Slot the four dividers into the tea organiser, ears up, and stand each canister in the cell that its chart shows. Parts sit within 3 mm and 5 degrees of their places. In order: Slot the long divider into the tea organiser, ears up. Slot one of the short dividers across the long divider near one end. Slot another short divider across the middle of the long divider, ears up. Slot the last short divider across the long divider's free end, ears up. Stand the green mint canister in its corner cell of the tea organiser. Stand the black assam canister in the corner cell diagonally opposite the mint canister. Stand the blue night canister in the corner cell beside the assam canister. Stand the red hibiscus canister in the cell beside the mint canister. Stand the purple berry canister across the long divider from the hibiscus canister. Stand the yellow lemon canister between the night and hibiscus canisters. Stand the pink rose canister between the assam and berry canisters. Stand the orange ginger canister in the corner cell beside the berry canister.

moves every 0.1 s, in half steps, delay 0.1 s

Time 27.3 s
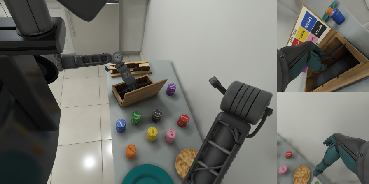C552 R583617318504599510592493539096t515488623i521606624m504606625r487607622e522629245 L507719429536593508449512585017t515469624i524437625m507437625r490459563e400660410

L496468522485458496500
L493468539481444494500r500500501
L490470556477436492500r500500501
L489474561477434492500
L490476563477432492500
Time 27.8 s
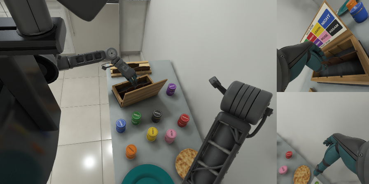C552 R583617318504599510592493539096t515488623i521606624m504606625r487607622e522629245 L506711437537592508421527554017t515469624i524437625m507437625r490460566e393662402

L489476566477432492500
L487480565477432492500
L489482566479434490500
L490486563477434492500
L490490563477434492500
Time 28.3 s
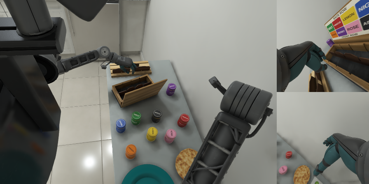C552 R583617318504599510592493539096t515488623i521606624m504606625r487607622e522629245 L503706452538592511408538502017t515469624i524437625m507437625r490460566e391665396

L490494560477432492500
L489498558476432490500
L491502555475432488500
L490506553475434488500e577544442
L492510549475434488500e571532458
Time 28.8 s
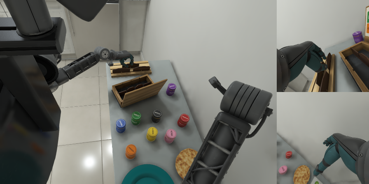C552 R583617318504599510592493539096t515488623i521606624m504606625r487607622e522629245 L500705469540591513431539440017t515469624i524437625m507437625r490460566e404675382

L491514547476434490500e564522473
L492516545476434490500e564518480
L493520539476434490500e565514485
L494524533473432489500e565510492
L496524529475434488500e560504500
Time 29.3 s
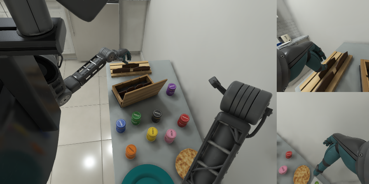C552 R583617318504599510592493539096t515488623i521606624m504606625r487607622e522629245 L498708480541590516478526406017t515469624i524437625m507437625r490460566e419679377

L498524521477438492500e551502504
L499522513480448492500e540498509
L500516507487462495500e524498510
L498508504493478497500e510498508
L498504501497490499500e502500506
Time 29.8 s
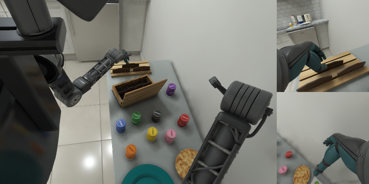C552 R583617318504599510592493539096t515488623i521606624m504606625r487607622e522629245 L498713484541590518522509403017t515469624i524437625m507437625r490460566e427679379

hold
hold
hold
hold
L503510501
L506520501e492496510
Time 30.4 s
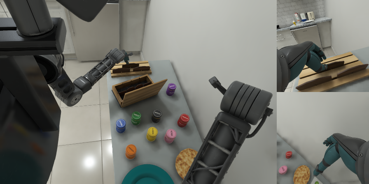C552 R583617318504599510592493539096t515488623i521606624m504606625r487607622e522629245 L498714484540590518524509403017t515469624i524437625m507437625r490460566e427679379

L507532500e484494519
L503534501t500496500i500505500m500504500e476494521
L500534500e485498513
L500528500i500505500m500504500e495500506
L500518500t500497500i500505500m500505500
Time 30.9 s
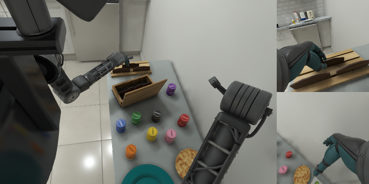C552 R583617318504599510592493539096t515488623i521606624m504606625r487607622e522629245 L499722484540590518524508403009t515465624i524442625m507441625r490460566e424678383

Lt500497500i500505500
Lt500497500i500506500m500505500
Lt500497500i500505500m500505500
Lt500501500i499501499m500505500
Lt500494498i499503498m499502499r500500499
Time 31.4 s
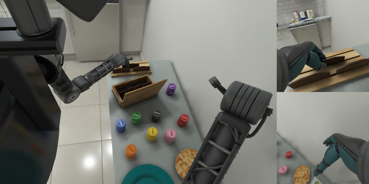C552 R583617318504599510592493539096t515488623i521606624m504606625r487607622e522629245 L499723484540590518524508403002t515464625i524448626m507447626r490460566e424678382

Lt501486495i498506497m499503497r500500497
Lt502480493i498508497m499505496
Lt502482493m499506496r500500497
Li498509497m499507496r500500497
Lm500508496
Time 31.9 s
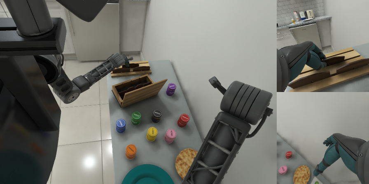C552 R583617318504599510592493539096t515488623i521606624m504606625r487607622e522629245 L499723484541590518524508403000t515461624i524448625m505447625r490460562e424679382

L500494500t502484494r500500497
L500482500
L500468500500502500500r500499497
L501456502500506500500
L504444499500516500500
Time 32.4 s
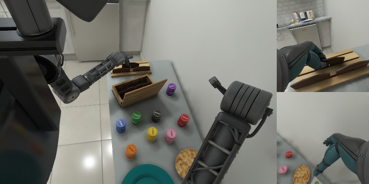C552 R583617318504599510592493539096t515488623i521606624m504606625r487607622e522629245 L499719484541590518523508403000t515461624i524448626m507447624r490459558e424678383

L508432497499526503500r500499498
L512428489499536503500e452482540
L518432480499540503500e450478544
L522444472499540503500
L527454469498540501500
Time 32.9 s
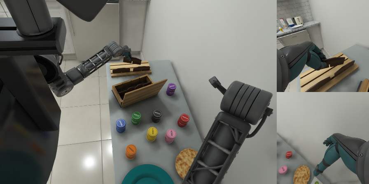C552 R583617318504599510592493539096t515488623i521606624m504606625r487607622e522629245 L502702480542591506494509401000t515461624i524448626m507447625r490458556e413674391

L529464465498540501500
L529474461499540503500
L531482454499540503500
L534490450498540504500
L537496448498540501500
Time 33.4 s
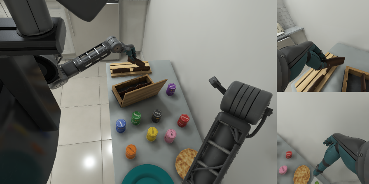C552 R583617318504599510592493539096t515488623i521606624m504606625r487607622e522629245 L510695469539592492461508408000t515461624i524448626m507447625r490458556e407670399

L537504445498540501500
L540512441498540501500
L538518439499540503500
L538526439499540503500
L538534439499540503500
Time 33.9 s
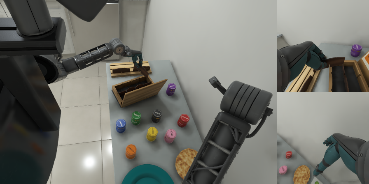C552 R583617318504599510592493539096t515488623i521606624m504606625r487607622e522629245 L519699454532593479432507427000t515461624i524448626m507447625r490458556e406666404

L536538446497538502500
L528536456498534501500
L517530471498526501500
L507522485498516501500
L504510495500508500500
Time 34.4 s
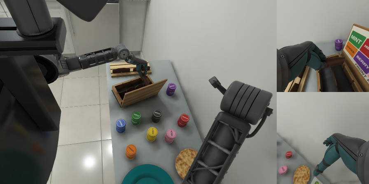C552 R583617318504599510592493539096t515488623i521606624m504606625r487607622e522629245 L524707444524593471416505447000t515461624i524448626m507447625r490458556e409664408

hold
L500500500
hold
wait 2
L497504499496498498500
L496506501494496495500
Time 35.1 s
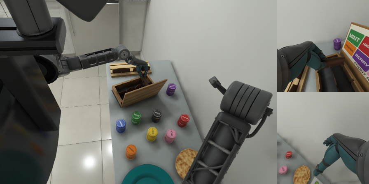C552 R583617318504599510592493539096t515488623i521606624m504606625r487607622e522629245 L525708444524593471415505447000t515461624i524448626m507447625r490458556e409664408

L496508501494496495500
L499508498
L502510499
L502512499
L501510497
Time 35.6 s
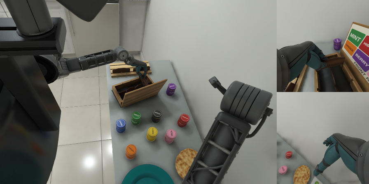C552 R583617318504599510592493539096t515488623i521606624m504606625r487607622e522629245 L524710444527591469416506446000t515461624i524448626m507447625r490458556e409665407

L502506496t503483493m499507497r500499500
L501506497496500498500
L499508503492500496500
L498510504489500495500
L498510504492500496500
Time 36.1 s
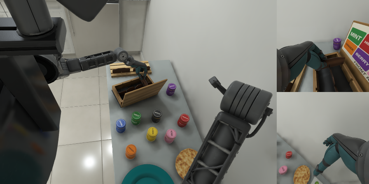C552 R583617318504599510592493539096t515488623i521606624m504606625r487607622e522629245 L524712444529589465416505446000t515461624i524448626m507447625r490457556e409666406

hold
hold
hold
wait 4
L499502498
hold
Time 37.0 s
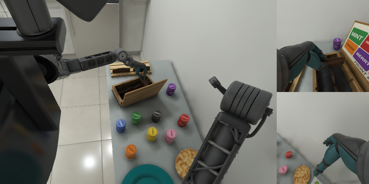C552 R583617318504599510592493539096t515488623i521606624m504606625r487607622e522629245 L524712444529588464416506445000t515461624i524448626m507447625r490457556e409666406

hold
hold
L501502497
L500506500
L500510500
L500512500
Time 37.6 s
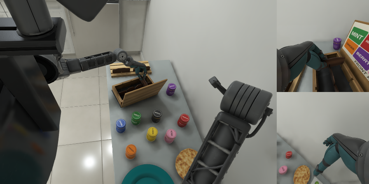C552 R583617318504599510592493539096t515488623i521606624m504606625r487607622e522629245 L524713444529588464416505446000t515461624i524448626m507447625r490457556e410666406

L500512500
L499512498
L499512498
L499512498
L501514497
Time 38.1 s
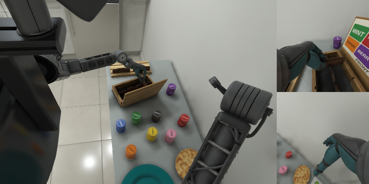C552 R583617318504599510592493539096t515488623i521606624m504606625r487607622e522629245 L524716444530588464416506445000t515461624i524448626m507447625r490457556e410667405

L501512497
L499512498
L499514498
L499514498
L499514498
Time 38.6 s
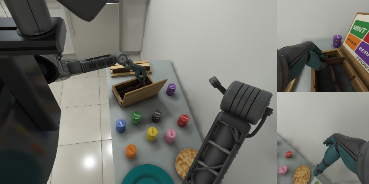C552 R583617318504599510592493539096t515488623i521606624m504606625r487607622e522629245 L524719444530588464416506445000t515461624i524448626m507447625r490457556e411667405

L499512498
L499512498
L499512498500502500500
L499514498
L499510498
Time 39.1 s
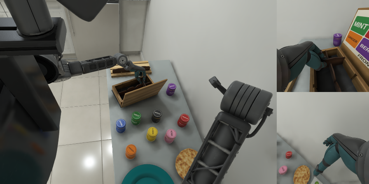C552 R583617318504599510592493539096t515488623i521606624m504606625r487607622e522629245 L524722444529588464416506446000t516461623i524448626m507447625r490457556e411667404

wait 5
L499504498t501492497i499505498m499504498
L499506498t499500500i500501500m500501500
Lt500502500i500498500m500498500
Lt500504500i500496500m500496500
Lt500508500i501490499m500491499r500501502
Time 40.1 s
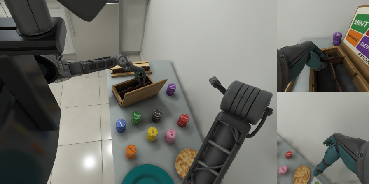C552 R583617318504599510592493539096t515488623i521606624m504606625r487607622e522629245 L524723444529588464416506446004t515463624i525445626m507444625r490457556e412668404

L500496500t500506501i501489499m500491500r500502506
L501482502i499493499m500495500r500503507
L501466502500498500500i498498500r500502506
L499458506503490501500m499501500r500501504
L498460511503482501500i500501501r500500503
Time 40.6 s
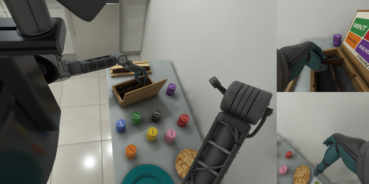C552 R583617318504599510592493539096t515488623i521606624m504606625r487607622e522629245 L524718444530589465417506444018t515470625i524436625m507437625r490460564e410667405

L496464519500472500500
L494466531500462500500i500501500
L494468541502458499500
L492472545503456501500
L493476546503458501500
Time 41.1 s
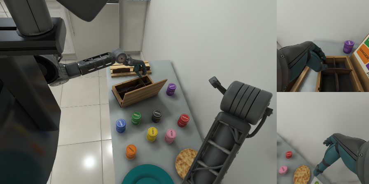C552 R583617318504599510592493539096t515488623i521606624m504606625r487607622e522629245 L523710453539589476438506422017t515470625i524437625m506437625r490460566e410670399

L493480546501458502500
L493488546503458501500
L493492546503456501500
L494498543503456501500
L495502542503458501500
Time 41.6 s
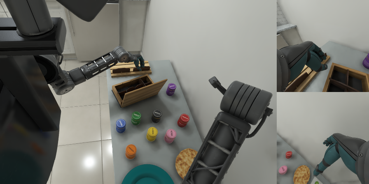C552 R583617318504599510592493539096t515488623i521606624m504606625r487607622e522629245 L521706465545589493470507405017t515470625i524437625m506437625r490460566e419676390

L495508542503458501500
L496512539501458502500
L498518536501458502500
L497522531503458501500e545502488
L498524526503460501500e532498500
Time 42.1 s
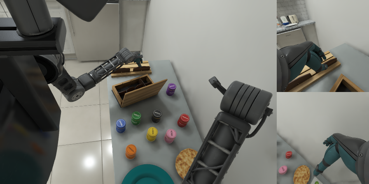C552 R583617318504599510592493539096t515488623i521606624m504606625r487607622e522629245 L520710475545589509506507400017t515470625i524437625m506437625r490460566e432678384

L496524519503466501500e527496501
L498518511501476502500e525498495
L501512502501486502500
hold
L500502500500498500500
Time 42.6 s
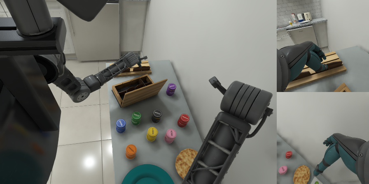C552 R583617318504599510592493539096t515488623i521606624m504606625r487607622e522629245 L520714478541589518524509403017t515470625i524437625m506437625r490460566e437677384

hold
L500500500
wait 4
L499500503
hold
hold
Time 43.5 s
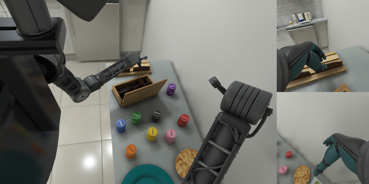C552 R583617318504599510592493539096t515488623i521606624m504606625r487607622e522629245 L520714478541589518524508403017t515470625i524437625m506437625r490460566e437677384

hold
L496510501
L494520502
L493532500
L496534501t500494500i500505500m500504500
L497534499
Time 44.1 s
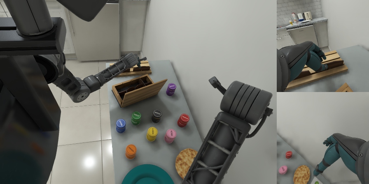C552 R583617318504599510592493539096t515488623i521606624m504606625r487607622e522629245 L519718479541589518524508403017t515469625i524437625m506437625r490460566e436677384

L500528500t500494500i500505500m500505500
L502518499t500495500i500505500m500505500
L502508499500502500500t499495500i500505500m500505500
Lt499495500i500506500m500505500
Lt500498499i500501499m501500500
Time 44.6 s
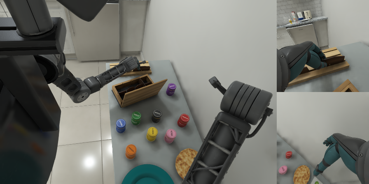C552 R583617318504599510592493539096t515488623i521606624m504606625r487607622e522629245 L519723479542589518524508403002t515462625i524445626m506444625r490460566e437677383

Lt501491497i499504498m500502498r500500499
Lt502483494i498507497m499505497r500500497
Lt502480492i497510496m499508496
Lr500500497
Li498511496m500509496r500500497
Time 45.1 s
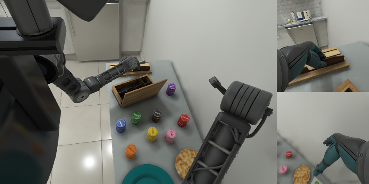C552 R583617318504599510592493539096t515488623i521606624m504606625r487607622e522629245 L519723478542589518524508403000t515459624i524445626m506445625r490460563e436677384

hold
Lr500500497
L498492501
L498480501i497510496r500499497
L498470501500502500500
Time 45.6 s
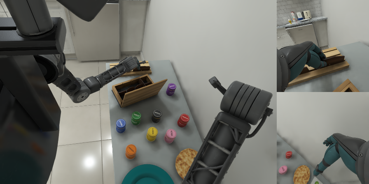C552 R583617318504599510592493539096t515488623i521606624m504606625r487607622e522629245 L519722478542589518524508403000t516460624i525446626m507446625r490460559e436678383

L500468500500506500500
L498466494501516502500t502481492r500499499
L494460485501528502500
L492456474501538502500e434496521
L492454467500540500500r500499499e427494524
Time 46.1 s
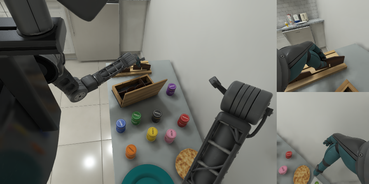C552 R583617318504599510592493539096t515488623i521606624m504606625r487607622e522629245 L518713476543589513510509401000t516460624i524446626m507446625r490458557e428677386

L492456460500540500500e427490524
L493460454500540500500e428486523
L491464452501542502500
L489468452501542502500
L488474450501542502500
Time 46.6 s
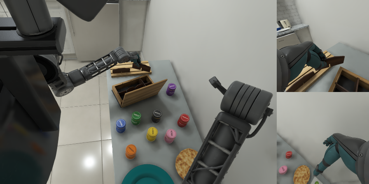C552 R583617318504599510592493539096t515488623i521606624m504606625r487607622e522629245 L516703465544590499475511404000t516460624i524446626m507446625r490457556e411674392

L489480449500540500500
L491486448500540500500
L491490448500540500500
L488498447501540502500
L489504449501540502500
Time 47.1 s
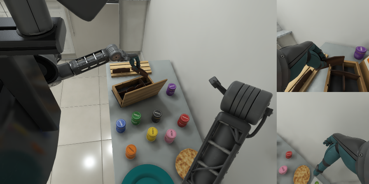C552 R583617318504599510592493539096t515488623i521606624m504606625r487607622e522629245 L513699451540590485444512418000t516460624i524446626m507446625r490457556e397666398

L490512451500542500500
L491520452500542500500
L492526460499538503500
L494528467499534503500
L496524481500528500500
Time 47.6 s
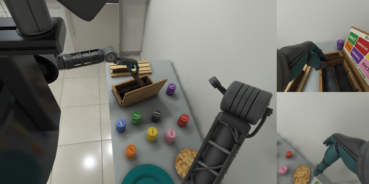C552 R583617318504599510592493539096t515488623i521606624m504606625r487607622e522629245 L510704439532591474420511441000t516460624i524446626m507446625r490457556e390657406

L497518492500518500500
L499510498500510500500
L502504499t503481493
hold
hold
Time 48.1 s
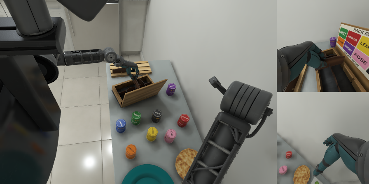C552 R583617318504599510592493539096t515488623i521606624m504606625r487607622e522629245 L510707437528591471413511452000t516460624i524446626m507446625r490457556e390655409

hold
hold
L501502497499496503500
L501506497499494506500
L502510496
L502512499e502500503
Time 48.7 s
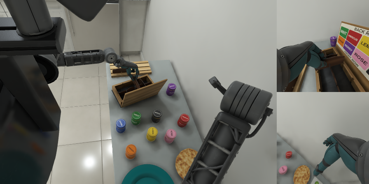C552 R583617318504599510592493539096t515488623i521606624m504606625r487607622e522629245 L510708436527592471414509449000t516460625i524446626m507446625r490457556e391656408

L500514500
L499514498
L502510496
L504506495
L502506499494500499500
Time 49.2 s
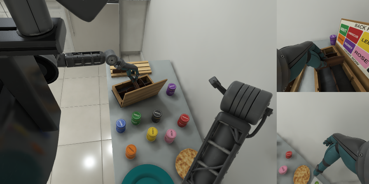C552 R583617318504599510592493539096t515488623i521606624m504606625r487607622e522629245 L510711436527592471414509449000t516460625i524446626m507446625r490457556e391656409

L498508501491500497500
L497510502489500495500
L497510502492500496500
hold
hold
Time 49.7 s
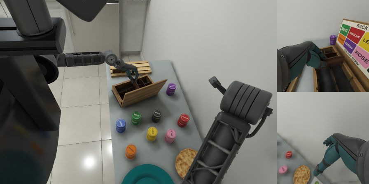C552 R583617318504599510592493539096t515488623i521606624m504606625r487607622e522629245 L510713436529589465415508449000t516460625i524446626m507446625r490457556e391656409

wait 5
L502502499
hold
Lt504481493
hold
hold
hold
L500504500497500499500
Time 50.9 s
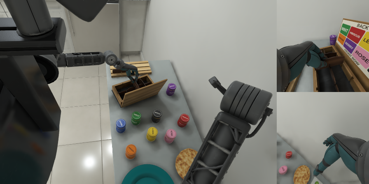C552 R583617318504599510592493539096t515488623i521606624m504606625r487607622e522629245 L510713436529589465415508449000t516460625i524446626m507446625r490457556e391656409

L500506500
L501510502497500499500
L500510500
L500512500
L500512500
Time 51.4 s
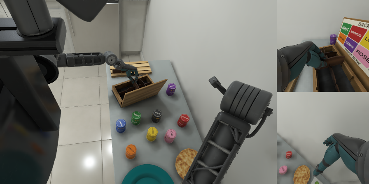C552 R583617318504599510592493539096t515488623i521606624m504606625r487607622e522629245 L510715437529588464415507448000t516460625i524446626m507446625r490457556e392656409

L502514499
L502512499499500498500
L500512500
L499512498
L501512497
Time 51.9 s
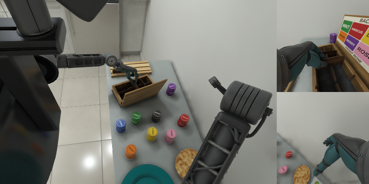C552 R583617318504599510592493539096t515488623i521606624m504606625r487607622e522629245 L510718437530588463415508448000t516460625i524446626m507446625r490457556e393657409

L502512499
L502514499
L502514499
L502512499
L502512499
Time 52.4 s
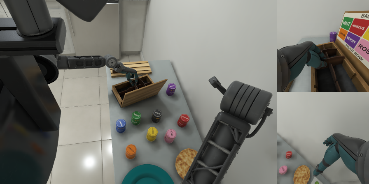C552 R583617318504599510592493539096t515488623i521606624m504606625r487607622e522629245 L510721437530588463415508448000t516460625i524446626m507446625r490457556e394658408

L500512500
L500512500
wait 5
L500504500t502490497i498505498m499504498
Lt501500500i500501500m500501500
Lt500502500i500498500m500498500
Lt500504500i500496500m500496500
